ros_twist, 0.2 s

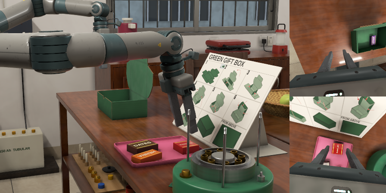R 701 -524 84, 26 3 -97, 12 -99 0, 72. L 635 265 162, 0 -17 -98, 2 -98 17, 44. Camera 175 -1673 439, 32 93 -21, 95 -32 0

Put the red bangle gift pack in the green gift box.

right_twist: {linear: {x: -0.001, y: -0.004, z: -0.082}, angular: {x: 0.00, y: 0.00, z: 0.05}}
right_gripper: {position: 0.072}
left_twist: {linear: {x: 0.000, y: 0.000, z: 0.000}, angular: {x: 0.00, y: 0.00, z: 0.00}}
left_gripper: {position: 0.044}
